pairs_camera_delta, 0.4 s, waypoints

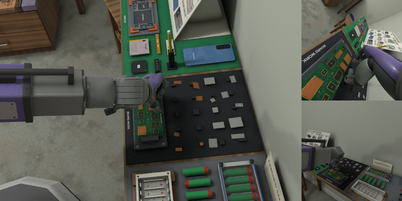R 24 3 1073, 49 52 70, -8 -78 63, 6, tips 17 30 103, 18 65 105, 6 36 86, -8 31 78, -18 32 69. Base. Camera 908, -10 -58 -81

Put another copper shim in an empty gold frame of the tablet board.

position x=+115 y=-62 z=+41 rotation rx=+5.3 ry=-7.5 rz=+2.8 grip=+3 thumb thumb_x=+0 thumb_y=-2 thumb_z=+1 index index_x=+0 index_y=+1 index_z=+0 middle middle_x=+0 middle_y=+0 middle_z=+1 ring ring_x=+0 ring_y=+0 ring_z=+0 little little_x=+0 little_y=+0 little_z=+2 | base forward=+0 left=+0 turn_left=+0.0
